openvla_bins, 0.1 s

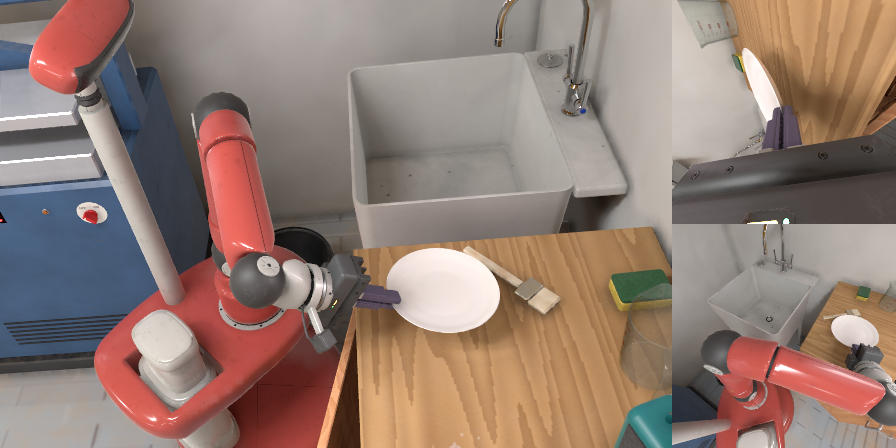R 83 116 1057, 86 17 48, -44 72 53, 2. Camera 1211, -10 -70 -71

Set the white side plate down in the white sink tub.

133 114 140 126 118 118 1
